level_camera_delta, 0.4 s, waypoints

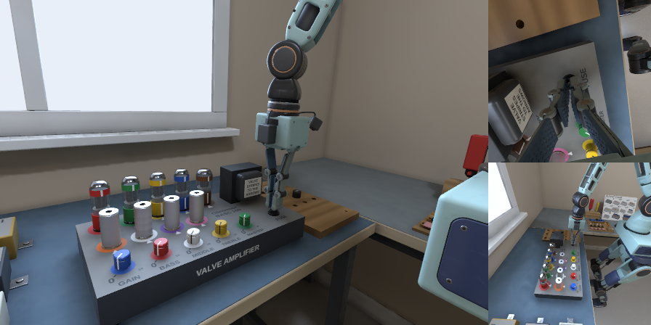R 76 207 510, -1 100 2, 63 2 -78, 5. Base. Camera 297, 1 24 97, 100 -5 0

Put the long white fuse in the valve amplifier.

R500502500500500500512 B500500500
